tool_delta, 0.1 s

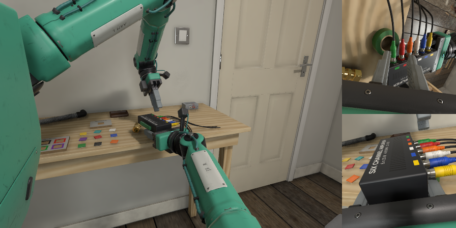R -54 277 669, -56 7 82, 83 1 56, 60. L -52 217 765, 29 81 -51, 36 -59 -73, 27. Camera 324, 0 31 95, 100 0 0

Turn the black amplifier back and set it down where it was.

R501500499500500500490 L491514501511489532509
